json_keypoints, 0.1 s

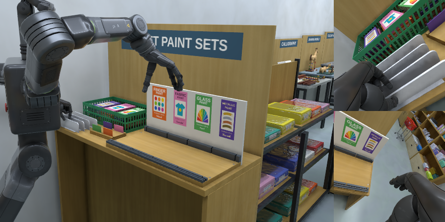R 381 -325 405, 0 0 -100, 100 0 0, 96, tips 15 -12 123, 21 106 124, 4 106 125, -13 107 122, -28 104 102. L 172 615 64, 10 4 -99, -92 -38 -11, 8, tips 15 -30 125, 15 -63 126, 6 -44 75, -10 -40 66, -21 -39 59. Base. Camera -43 -1303 613, 40 88 -26, 91 -41 2
{"right": {"points": [381.2, -325.5, 525.3, 323.3, -325.4, 405.2, 439.3, -325.4, 405.4], "thumb": [14.9, -12.0, 123.1], "index": [21.1, 105.6, 124.2], "middle": [3.9, 106.3, 125.3], "ring": [-12.6, 106.7, 121.6], "little": [-28.2, 104.3, 102.2]}, "left": {"points": [159.6, 610.2, 183.1, 158.6, 609.8, 62.3, 184.5, 620.5, 65.3], "thumb": [15.1, -30.3, 124.7], "index": [15.2, -63.0, 125.6], "middle": [6.4, -43.9, 74.6], "ring": [-9.7, -39.9, 66.4], "little": [-21.2, -38.9, 59.3]}, "base": [0.0, 0.0, 0.000]}

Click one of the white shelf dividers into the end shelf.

{"right": {"points": [381.4, -325.5, 525.3, 323.4, -325.3, 405.3, 439.4, -325.3, 405.4]}, "left": {"points": [158.3, 609.9, 168.5, 157.3, 609.6, 47.6, 183.4, 620.4, 50.7], "thumb": [15.1, -30.2, 124.7], "index": [15.6, -63.0, 125.5], "middle": [6.4, -43.5, 74.8], "little": [-21.0, -38.9, 59.4]}, "base": [-0.1, 0.0, 0.000]}
